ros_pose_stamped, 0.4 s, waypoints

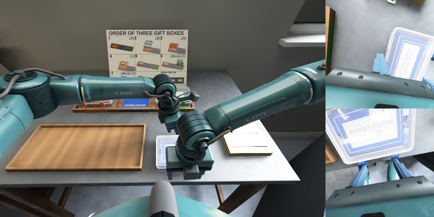R 293 -64 42, 0 0 -100, 3 -100 0, 74. L 455 -58 41, 1 -27 -96, -100 -3 0, 0. Base. Head 0 43. Camera 112 0 477, 73 0 -68, 0 -100 0
right_pose: {position: {x: 0.2929, y: -0.0642, z: 0.0423}, orientation: {x: 1.000, y: 0.017, z: 0.000, w: 0.002}}
right_gripper: {position: 0.0740}
left_pose: {position: {x: 0.4546, y: -0.0583, z: 0.0408}, orientation: {x: 0.712, y: -0.688, z: 0.100, w: 0.094}}
left_gripper: {position: 0.0000}
base: {forward: 0.0000, left: 0.0000, turn_left: 0.000}
head: {pan: -0.001, tilt: 0.750}

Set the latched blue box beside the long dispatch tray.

right_pose: {position: {x: 0.3006, y: -0.0645, z: 0.0347}, orientation: {x: 1.000, y: 0.017, z: 0.000, w: 0.002}}
left_pose: {position: {x: 0.4443, y: -0.0588, z: 0.0322}, orientation: {x: 0.712, y: -0.689, z: 0.101, w: 0.094}}
base: {forward: 0.0001, left: -0.0001, turn_left: 0.000}
